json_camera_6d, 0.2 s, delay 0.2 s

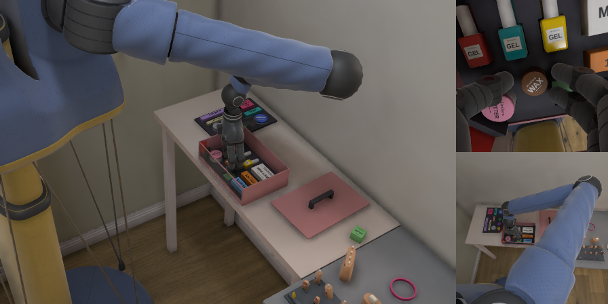R 7 24 1942, -4 76 65, 31 63 -71, 43, tips 0 -33 176, 15 32 178, -15 32 178. Camera 1325, 4 -76 -65
{"arm": {"position": [0.007, 0.024, 1.942], "rotation": [0.949, -0.177, 0.262, 0.314, 0.628, -0.712], "gripper": 0.043, "thumb": [0.000, -0.033, 0.176], "index": [0.015, 0.032, 0.178], "middle": [-0.015, 0.032, 0.178]}}

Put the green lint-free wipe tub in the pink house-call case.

{"arm": {"position": [0.009, 0.008, 1.928], "rotation": [0.951, -0.170, 0.257, 0.305, 0.630, -0.714], "gripper": 0.044, "thumb": [0.000, -0.034, 0.176], "index": [0.015, 0.033, 0.178], "middle": [-0.015, 0.032, 0.178]}}
